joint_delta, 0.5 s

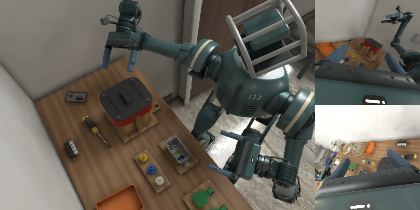R joints 72 75 -5 111 -81 94 36, 390 -362 404, 80 37 -48, 21 -91 -36, 110. L joints 40 22 -2 130 -89 75 1, 384 68 294, 25 -97 -7, -95 -26 17, 110. Torso joints 262. Base. Camera 729 133 1090, -38 -35 -85, -63 77 -4

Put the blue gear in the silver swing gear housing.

R691460239481534520504500 L500502499500501498500500 B500500500
